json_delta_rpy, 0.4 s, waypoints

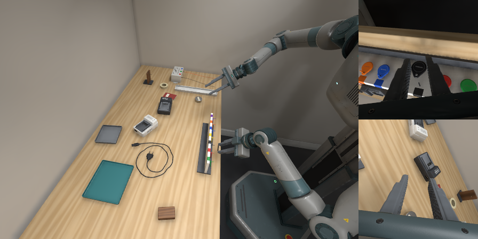R 586 -312 194, 79 21 -58, 58 -58 58, 42. L 488 17 63, 50 -29 -81, -1 94 -34, 31. Base. Camera 643 593 802, 9 -71 -70, -99 -17 4

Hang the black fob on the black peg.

{"right": {"position": {"x": 0.2, "y": 0.2, "z": 0.0}}, "left": {"position": {"x": 7.1, "y": 3.3, "z": 6.1}, "rotation": {"roll": -0.2, "pitch": 0.4, "yaw": 0.4}, "grip": 0.21}, "base": {"forward": 0.4, "left": 0.0, "turn_left": 0.0}}
